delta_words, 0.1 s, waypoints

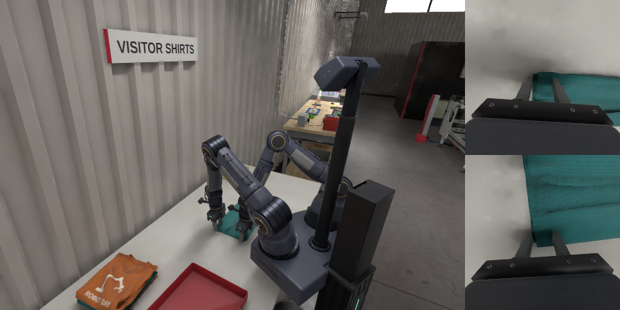R 90 871 1009, -2 99 11, 47 -9 88, 40. L -42 872 1082, 10 99 4, 47 -9 88, 40. Base. Camera 889, 2 39 92, 100 -4 0

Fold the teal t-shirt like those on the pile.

R right 2 down 4 away 4 tipnear 1 close 10 L right 2 down 2 away 2 tipnear 1 close 10 B500500500
